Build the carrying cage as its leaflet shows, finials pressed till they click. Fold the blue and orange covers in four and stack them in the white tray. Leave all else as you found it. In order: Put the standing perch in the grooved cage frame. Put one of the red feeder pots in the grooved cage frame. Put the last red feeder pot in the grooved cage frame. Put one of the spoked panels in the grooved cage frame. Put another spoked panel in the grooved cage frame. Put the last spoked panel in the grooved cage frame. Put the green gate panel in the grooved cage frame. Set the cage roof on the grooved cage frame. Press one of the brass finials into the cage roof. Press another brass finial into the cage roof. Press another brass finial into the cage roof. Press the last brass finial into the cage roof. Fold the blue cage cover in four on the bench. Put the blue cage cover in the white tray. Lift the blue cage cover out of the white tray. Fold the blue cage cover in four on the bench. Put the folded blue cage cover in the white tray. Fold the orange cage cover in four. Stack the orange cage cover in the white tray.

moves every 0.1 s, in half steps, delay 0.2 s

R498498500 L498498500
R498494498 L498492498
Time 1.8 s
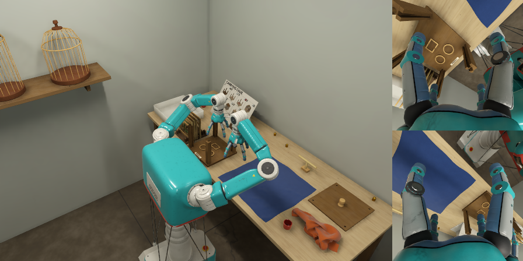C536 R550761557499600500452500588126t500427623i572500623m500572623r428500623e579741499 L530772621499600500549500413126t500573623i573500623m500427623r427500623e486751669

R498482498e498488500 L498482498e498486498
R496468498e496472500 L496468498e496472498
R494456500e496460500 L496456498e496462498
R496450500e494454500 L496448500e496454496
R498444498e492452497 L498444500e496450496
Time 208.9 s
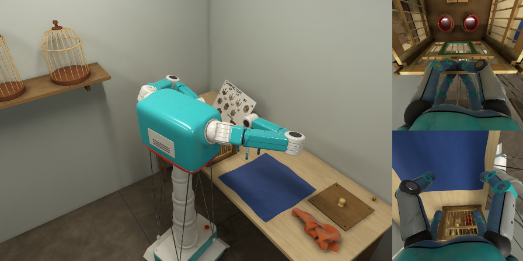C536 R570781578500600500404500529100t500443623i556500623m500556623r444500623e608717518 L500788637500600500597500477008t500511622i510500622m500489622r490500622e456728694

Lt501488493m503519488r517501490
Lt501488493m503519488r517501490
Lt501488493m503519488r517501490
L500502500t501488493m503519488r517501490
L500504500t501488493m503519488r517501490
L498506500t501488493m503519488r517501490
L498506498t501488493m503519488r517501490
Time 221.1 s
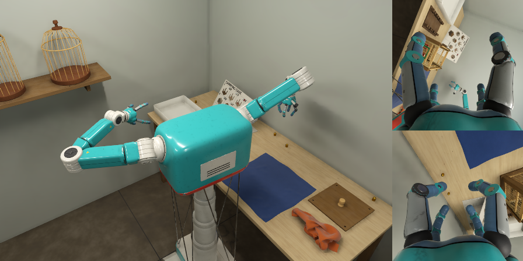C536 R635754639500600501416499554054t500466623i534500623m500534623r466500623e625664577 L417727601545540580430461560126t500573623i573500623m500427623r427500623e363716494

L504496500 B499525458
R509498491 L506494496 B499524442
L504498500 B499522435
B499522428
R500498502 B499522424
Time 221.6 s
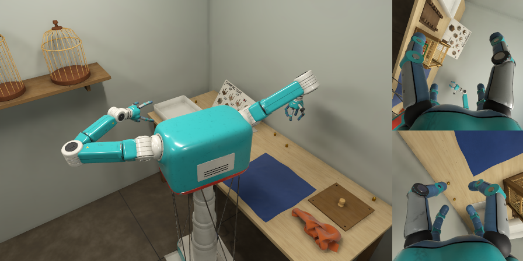C536 R648754619500600500424500565054t500466623i534500623m500534623r466500623e630664559 L428727612556540573439461569126t500573623i573500623m500427623r427500623e359716513

R500496496500502500500 L500496498500502500500 B498521428
L498496496 B498518438
B498517449
B497517458
R500498502 B496516471
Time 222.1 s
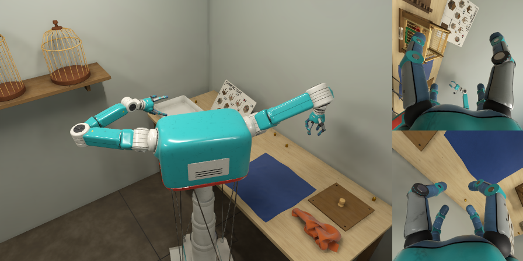C536 R664754584500600500442500581054t500466623i534500623m500534623r466500623e632664529 L448727627571540557457461581126t500573623i573500623m500427623r427500623e358716546

L496496494500498500500
R500498502500498500500
hold
R500498502
hold
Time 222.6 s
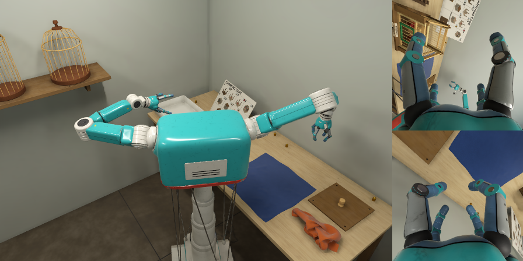C536 R667754575500600500445500584054t500466623i534500623m500534623r466500623e632664522 L453727629574540554460461583126t500573623i573500623m500427623r427500623e359716553

hold
hold
hold
R500500500 L500500500 B500500500
R500506500e502512498 L500506498e502518500
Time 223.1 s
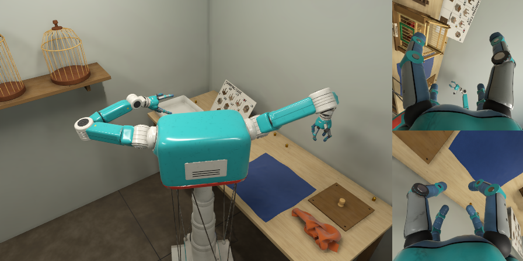C536 R667754575500600500445500584054t500466623i534500623m500534623r466500623e632664522 L453727629574540554460461583126t500573623i573500623m500427623r427500623e359716553

R500518502e502524496 L500520502e502536502
R500530498e500536496 L500530498e502550502
R500540494e500544498 L500538496e502558502
R500548498e502548500 L500548498e502564500
R500550502e504548502 L500550502e502564500
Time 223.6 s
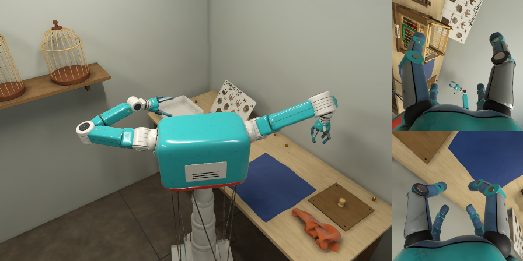C536 R667761575500600500446500584054t500466623i534500623m500534623r466500623e632671522 L453734629574540554460461583126t500573623i573500623m500427623r427500623e359726554

R500546502e502546500 L500546502e502558500
R500540498e500544500 L500540498e502552502
R500542498e500544500 L500542498e502554502
R500540498e500544500 L500540498e502552502
R500538500e500542500 L500538500e502550502
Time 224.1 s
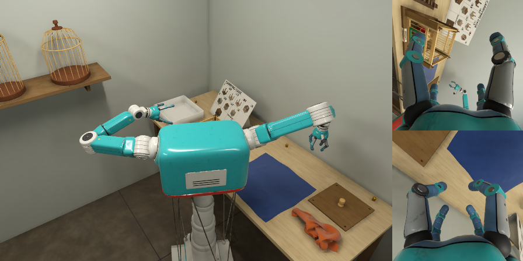C536 R667775575500600500445500584054t500466623i534500623m500534623r466500623e633683522 L453748629574540554460461583126t500573623i573500623m500427623r427500623e360741554

R500540500e500542500 L500540500e502550502
R500540500e500542502 L500540498e502550502
R500540500e500542500 L500540498e502550502
R500536498e498540500 L500538500e502548502
R500538498e498542500 L500538500e502550502
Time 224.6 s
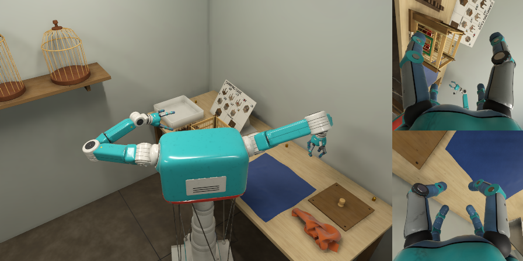C536 R667785575500600500445500584054t500466623i534500623m500534623r466500623e633695522 L453758629574540554460461583126t500573623i573500623m500427623r427500623e360755554

R500540500e500544502 L500540500e502552502
R500540500e500542500 L500538498e502552504
R500536500e498540500 L500536498e502552504
R500530498e496540498 L500530498e502550506
R500520498e496534496 L500520500e502540506
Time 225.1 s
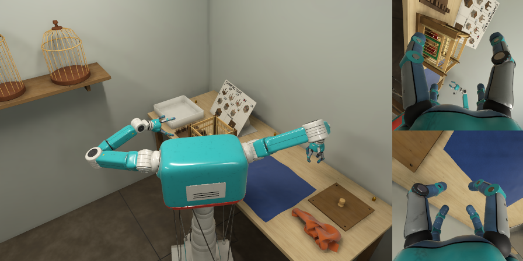C536 R667796575500600500445500584054t500466623i534500623m500534623r466500623e632706522 L453769629574540554460461583126t500573623i573500623m500427623r427500623e361768555

R500508498e498518496 Le504526506
L500500498
hold
hold
hold
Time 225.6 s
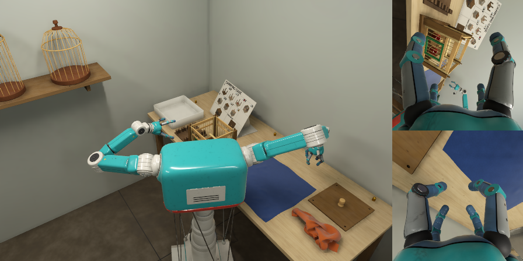C536 R667799575500600500445500584054t500466623i534500623m500534623r466500623e632710521 L453772629574540554460461583126t500573623i573500623m500427623r427500623e361774556

R511504483
R522510463
R536514444
R544516433500502500500
R547518427
R547518427
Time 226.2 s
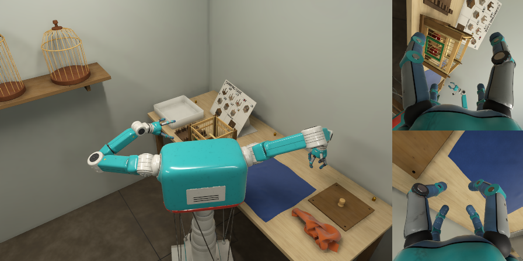C536 R672801567500600500446500584054t500466623i534500623m500534623r466500623e631712518 L453772629574540554460461583126t500573623i573500623m500427623r427500623e361774555

R547518427
R547518427500502500500
R549518425
R549520425
R545524427
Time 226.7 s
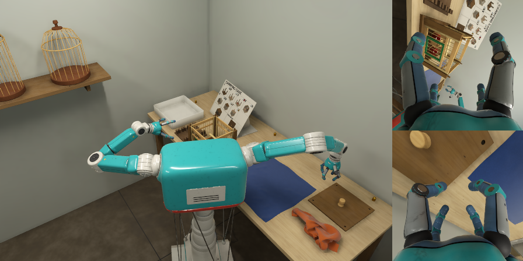C536 R685806547500600500447499585054t500466623i534500623m500534623r466500623e632717513 L453772629574540554460461583126t500573623i573500623m500427623r427500623e361774556

R542528431
R536532440
R527534454
R518530465
R511522477 L500498500
